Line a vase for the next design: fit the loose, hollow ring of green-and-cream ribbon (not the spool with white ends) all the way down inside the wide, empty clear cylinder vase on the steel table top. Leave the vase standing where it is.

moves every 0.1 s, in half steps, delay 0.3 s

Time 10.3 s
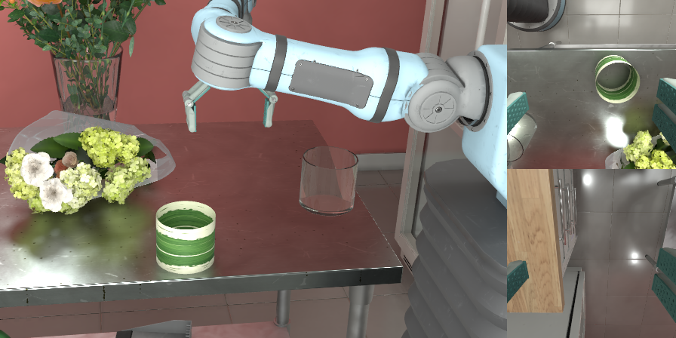C526 R694663678500600500401500483120e687624622 L497643587500600500401500483120e496591527

hold
L498502501500502500500
L494508502501510502500
L485518507502524506500
L476530512503540510500
L467542515504556513500
L462552519504568518500e492578509
L459564524500580521500e497582509
L459570524495588525500e501586510
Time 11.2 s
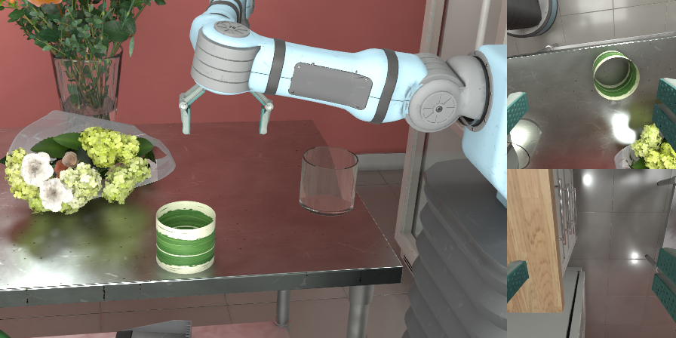C526 R694663678500600500401500483120e687624622 L494647588497600501400497499120e495594528

L462570525493594530500
L468574525489594531500
L474570523483592533500
L480566521481588531500
L485560519478580530500
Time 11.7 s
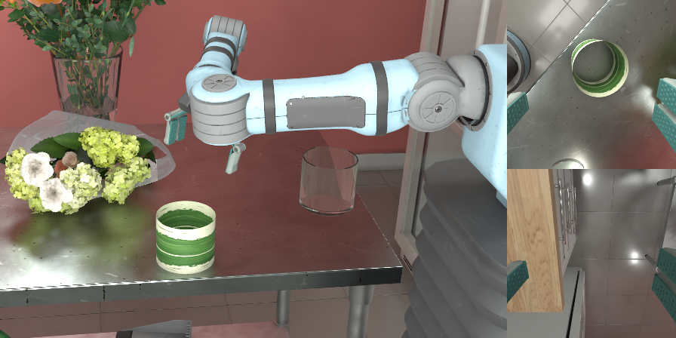C526 R694663678500600500401500483120e687624622 L484663594483598507426482564120e495615530

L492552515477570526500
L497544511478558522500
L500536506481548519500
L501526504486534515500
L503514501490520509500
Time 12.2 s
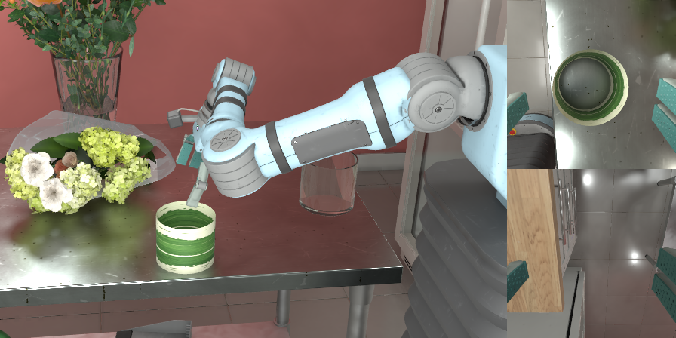C526 R694663678500600500401500483120e687624622 L479679599466594509493488599120e501637534

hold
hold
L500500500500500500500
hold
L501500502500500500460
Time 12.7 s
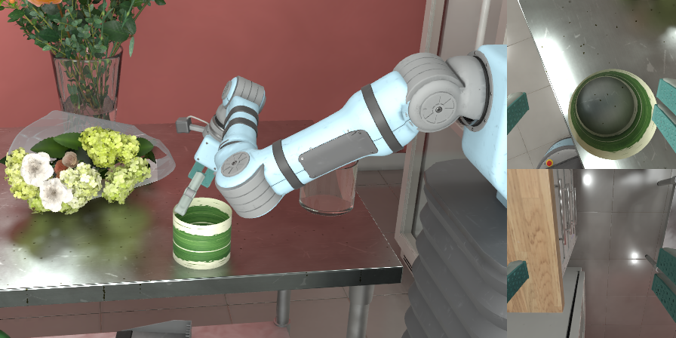C526 R694663678500600500401500483120e687624622 L479685600459591509521500598120e506645536

L511500509500500500460
L525502519500500500460
L533502525501502502460
L536504526501500502460
L528514522500500500475
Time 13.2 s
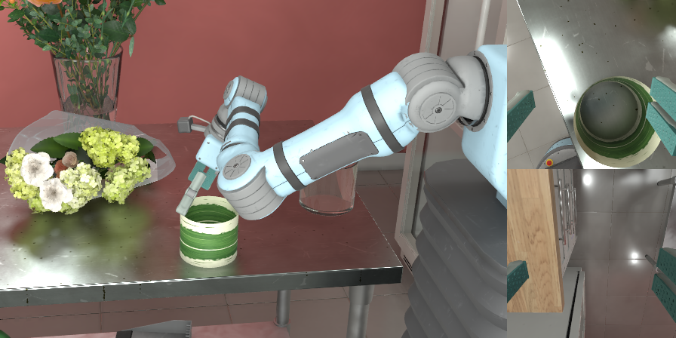C526 R694663678500600500401500483120e687624622 L480685601459591509521500598103e507646537

L520526517
L511540507
L504550501
L499550498
L500544500
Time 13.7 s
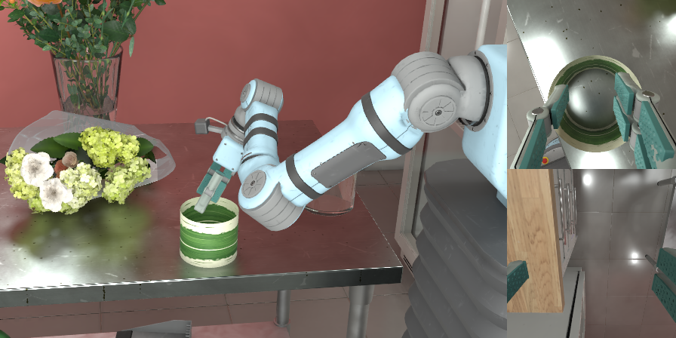C526 R695663679500600500401500483120e687624622 L487689607459591509521500598048e515655544

L502530499
L502522499501500502524
L500510500
L500504500
hold
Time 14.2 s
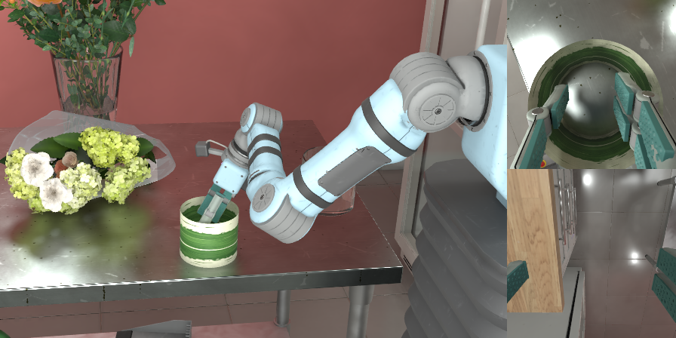C526 R694663678500600500401500483120e687624622 L487700606459591508521500598048e520660544

L499500498502500499507
L500498500
L500496500
L500492500
L500486500
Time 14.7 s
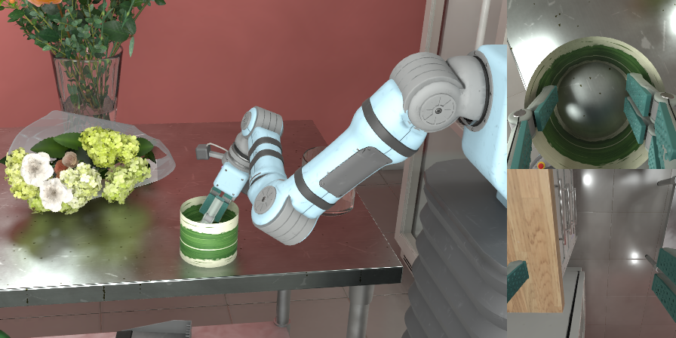C526 R694663678500600500401500483120e687624622 L487701606458590509521500598071e520661543

L500478500
L500470500
L499472498
L500478500
L500486500
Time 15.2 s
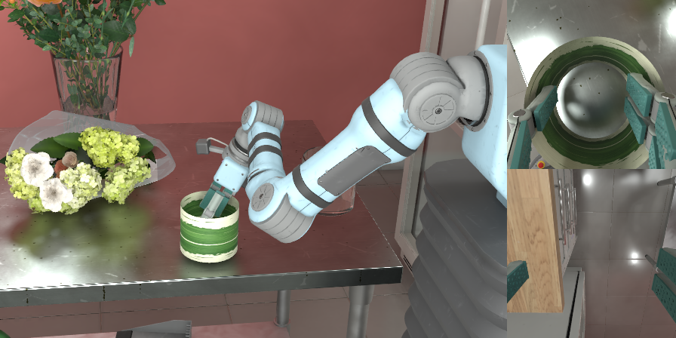C526 R694663678500600500401500483120e687624622 L487697607458590509521500598071e519660543

L500494500
hold
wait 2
L513486521500510500500
L527472546500520500500
L541458569502528499500
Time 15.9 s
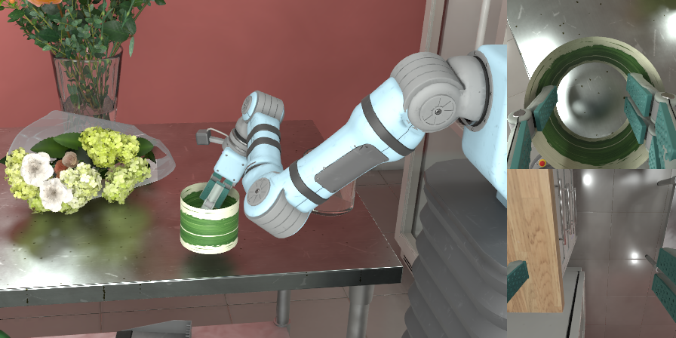C526 R694663678500600500401500483120e687624622 L487693606458590509521500598071e517658544

L549452581504534501500
L555448585504538501500
L557448587507538502500
L558450584507536502500
L562452583507536502500
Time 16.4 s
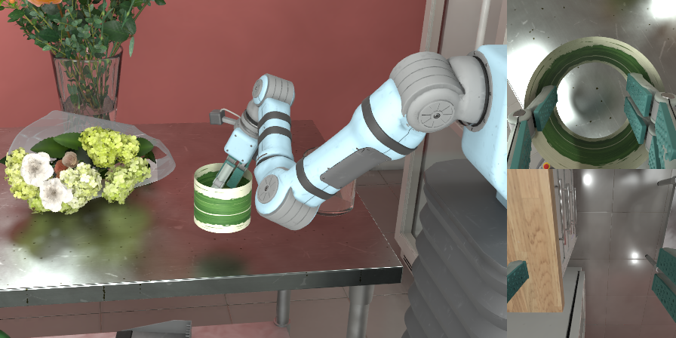C526 R694663678500600500401500483120e687624622 L495686619461590517538499592071e523660555

L567454579507534502500
L573458575506534500500
L580464573504532501500
L587470567502530499500
L595480562498530501500
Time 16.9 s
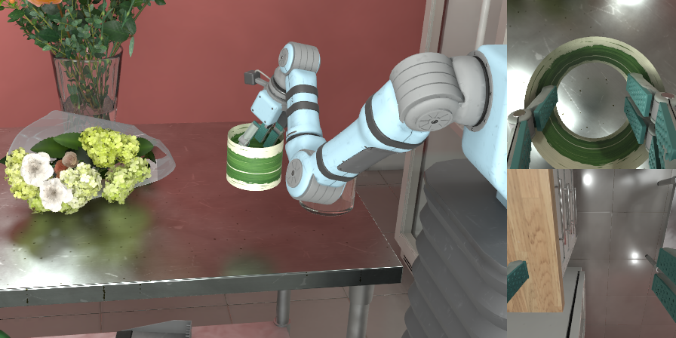C526 R694663678500600500401500483120e687624622 L510673640468589533566496575071e536658574

L597488555496528499500
L598496550494526500500
L591500542494524500500
L576502532496520501500
L554502523498512501500
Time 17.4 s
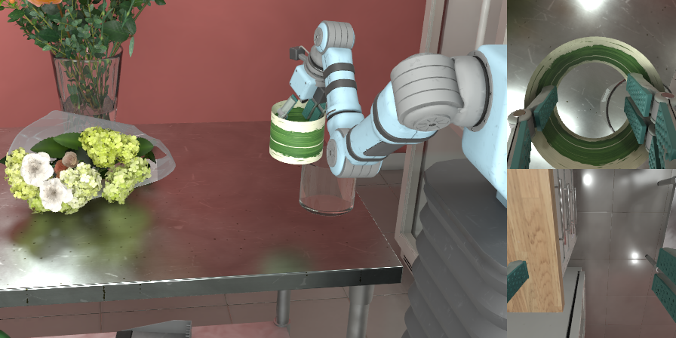C526 R694663679500600500401500483120e687624622 L533667657477589539583497555071e554653589

L526502510499506498500
hold
hold
L497500499500500500500
hold
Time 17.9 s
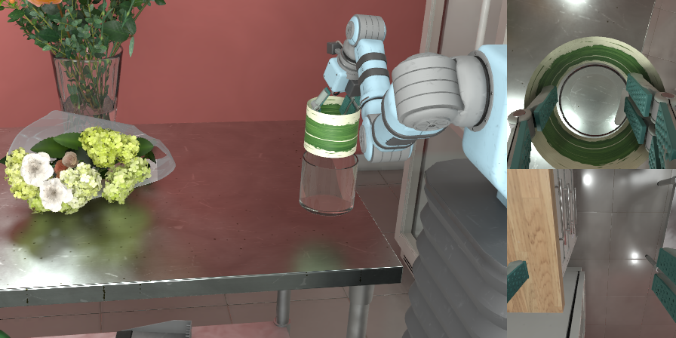C526 R695663679500600500401500483120e687624622 L550667665482591538590500543071e567648594

hold
L501506497501500491500
L501512496500500481500
L497516497500500473500
L491520499498500473500
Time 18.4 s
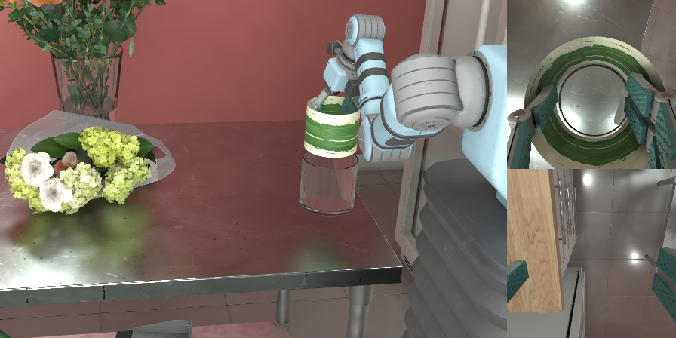C526 R694663678500600500401500483120e687624622 L549667665482591538590500543071e566648594

L491520499498500482500
L493518498
L489512499
L485506500
L485502500
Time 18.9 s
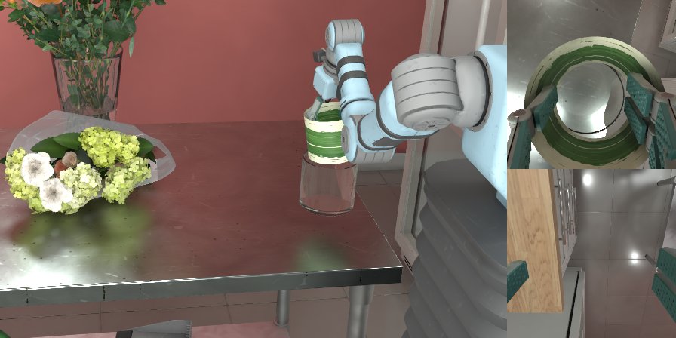C526 R694663678500600500401500483120e687624622 L549671665499593537589484543071e558649593

L490502501
L496506499501498502500
L500508500501498504500
L502506499501500510500
L504502499500500515500
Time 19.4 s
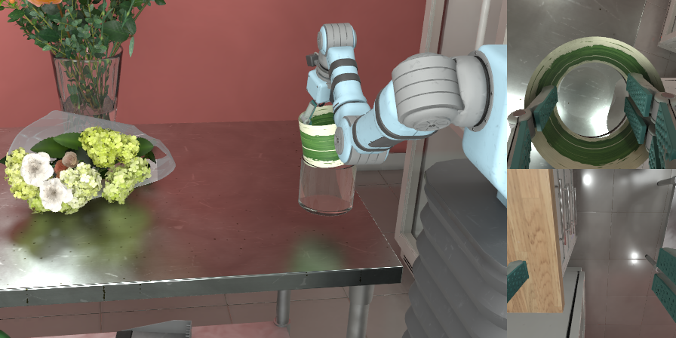C526 R695663678500600500401500483120e687624622 L546673665499593538589483543071e555649592

L508498499501500516500
L508498499501500516500
L510500499501500516500
L508502498501500516500
L506502498502500512500
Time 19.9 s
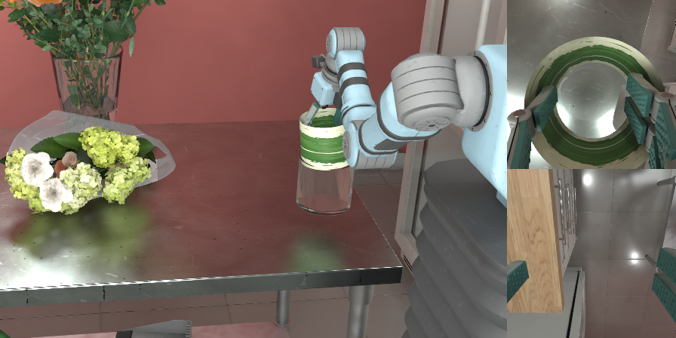C526 R694663679500600500401500483120e687624622 L547674665491592538590491543071e560651591

L506504500501500508500
L506508498
L506510498500500500500
L506508498
L506506500
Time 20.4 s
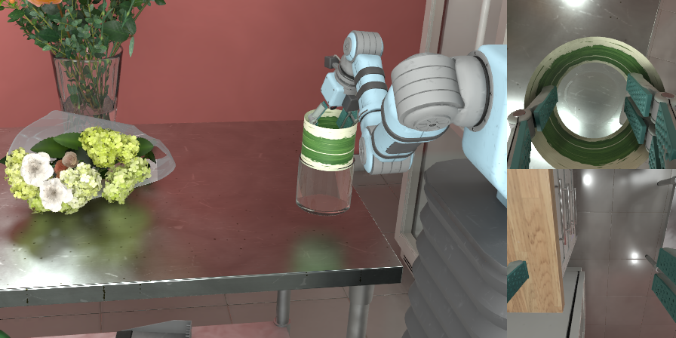C526 R695663678500600500401500483120e687624622 L548674665480590539590501543071e567652590

hold
hold
hold
L500520500
L500540500
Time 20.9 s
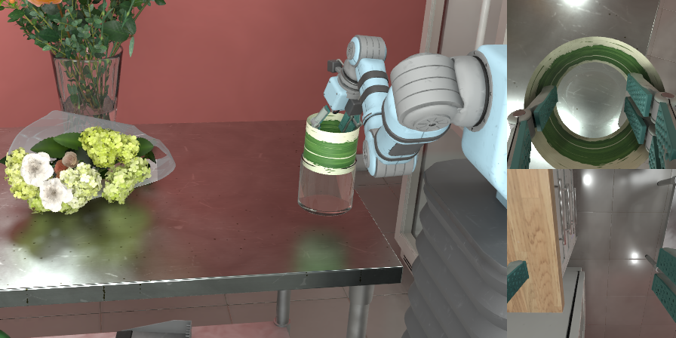C526 R694663678500600500401500483120e687624622 L550676664480590539590501543072e568653590

L499554498
L499554498
L499554498
L499554498
L499546498
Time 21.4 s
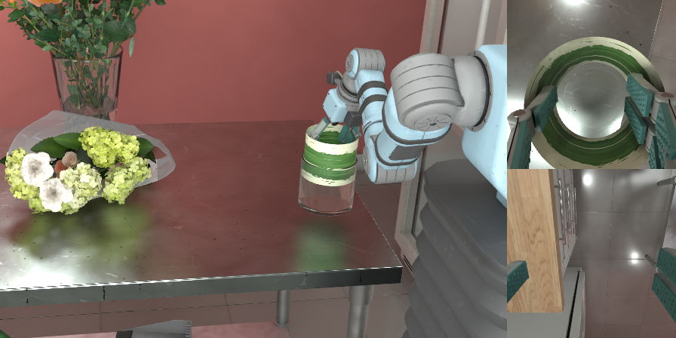C526 R694663678500600500401500483120e687624622 L550684665480590539590501543072e568655588

L501538497
L502526499
L502518499
L500510500
L499506498
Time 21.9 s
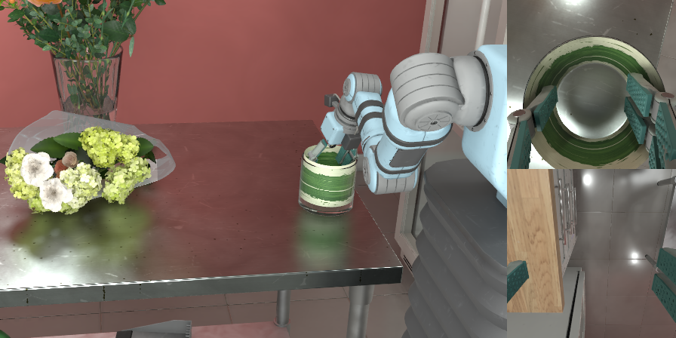C526 R694663678500600500401500483120e687624622 L550696664480590539590501543072e568659584

hold
hold
L500504500500500500490
L500504500500500500490
L500502500500500500490
L500500500501500502487
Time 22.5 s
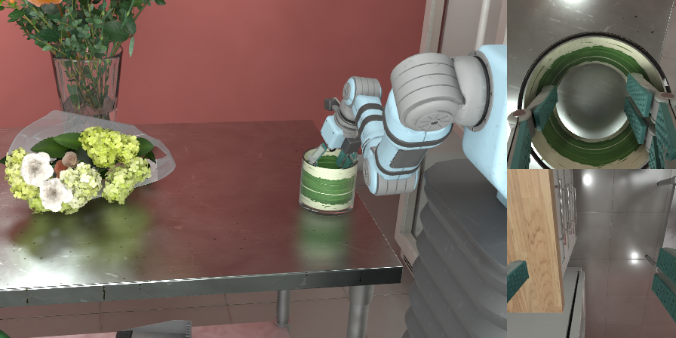C526 R695663678500600500401500483120e687624622 L550697664480590539590501543072e568659584

hold
hold
L499496498
L497488499
L498476501
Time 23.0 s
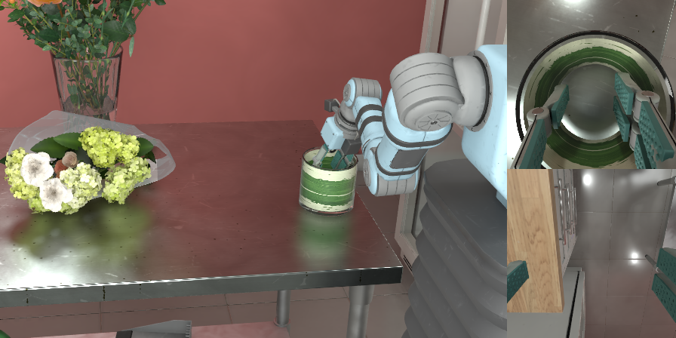C526 R694663679500600500401500483120e687624622 L550698665480590539590501543048e569659584

L500452500
L500432500
L500418500
L500416500498500501532
L500422500
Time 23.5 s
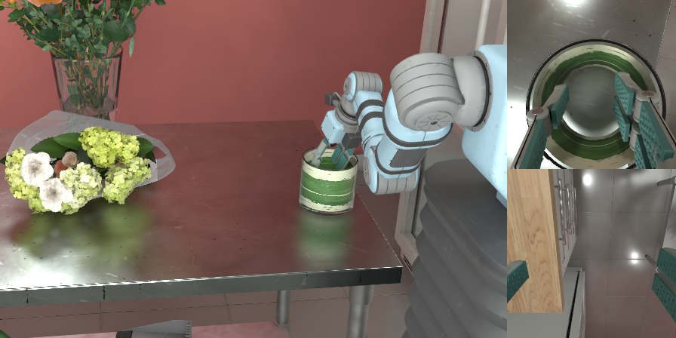C526 R694663679500600500401500483120e687624622 L550693664480590540590501543048e569659585

L498434501499500498540
L498452501499500498540
L498470501498500501536
L500486500
hold
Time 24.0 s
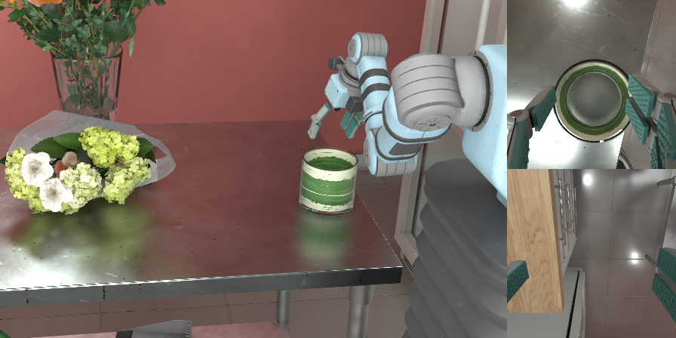C526 R695663678500600500401500483120e687624622 L550673664480590540590501543084e568652590

hold
hold
hold
hold
hold
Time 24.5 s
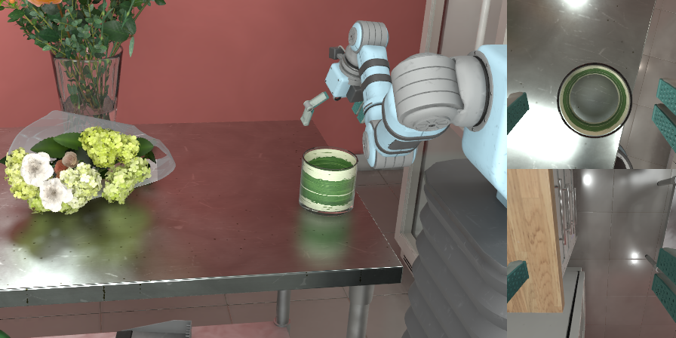C526 R694663678500600500401500483120e687624622 L550669664480590539590502543120e568650592

hold
hold
hold
hold
hold
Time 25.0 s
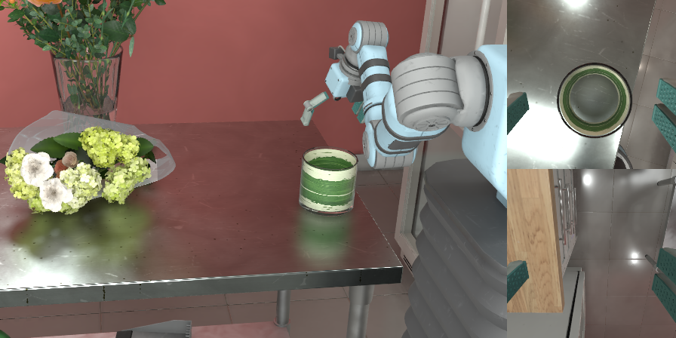C526 R694663678500600500401500483120e687624622 L550669664480590539590502543120e568650592

done
